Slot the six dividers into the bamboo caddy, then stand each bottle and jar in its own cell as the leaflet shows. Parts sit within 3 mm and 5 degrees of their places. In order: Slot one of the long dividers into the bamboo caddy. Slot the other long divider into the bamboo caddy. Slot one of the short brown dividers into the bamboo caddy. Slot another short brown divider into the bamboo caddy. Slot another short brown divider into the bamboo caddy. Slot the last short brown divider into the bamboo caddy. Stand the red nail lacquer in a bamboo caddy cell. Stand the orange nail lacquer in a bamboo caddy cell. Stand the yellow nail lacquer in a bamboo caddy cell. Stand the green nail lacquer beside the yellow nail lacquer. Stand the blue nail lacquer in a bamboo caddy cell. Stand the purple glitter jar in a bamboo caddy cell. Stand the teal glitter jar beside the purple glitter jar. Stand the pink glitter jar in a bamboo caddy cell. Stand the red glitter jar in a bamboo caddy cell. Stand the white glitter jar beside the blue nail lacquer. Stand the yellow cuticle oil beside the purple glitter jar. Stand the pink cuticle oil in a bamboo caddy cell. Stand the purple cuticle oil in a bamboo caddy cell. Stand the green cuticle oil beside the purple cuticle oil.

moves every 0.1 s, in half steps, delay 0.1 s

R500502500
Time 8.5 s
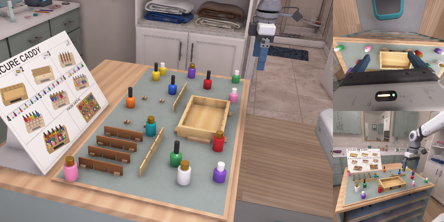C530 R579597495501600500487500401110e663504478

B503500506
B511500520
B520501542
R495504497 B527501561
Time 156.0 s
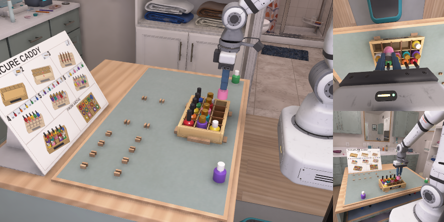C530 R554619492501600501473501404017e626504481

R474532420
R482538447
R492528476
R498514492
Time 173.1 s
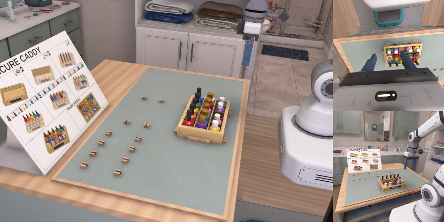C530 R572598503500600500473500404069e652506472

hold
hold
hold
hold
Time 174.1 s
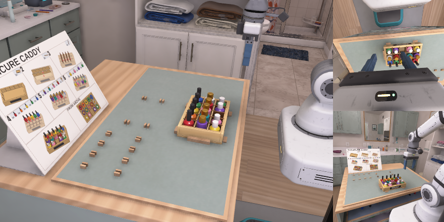C530 R572598503501600500473500404069e652506472

done
